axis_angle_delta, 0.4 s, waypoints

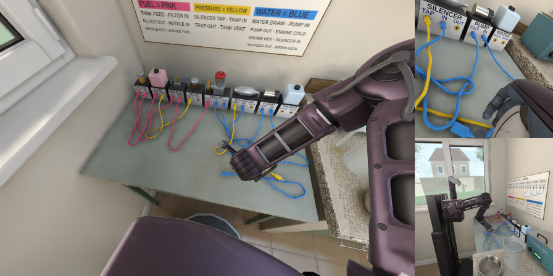R 393 -7 39, 10 18 -98, 87 -49 0, 7, tips 14 25 90, 15 54 92, 5 36 62, -9 34 56, -18 33 50. Base. Head 23 56. Camera 116 27 533, 51 22 -83, 39 -92 0

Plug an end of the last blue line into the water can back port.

position: 0.2 0.1 -0.5; rotation: -0.14 -0.97 0.18 1.1; gripper: 0.7; thumb: 0.0 0.0 0.0; index: 0.0 0.0 0.0; middle: 0.0 0.0 0.0; ring: 0.0 0.0 0.0; little: 0.0 0.0 0.0
base: 0.0 0.0 0.0
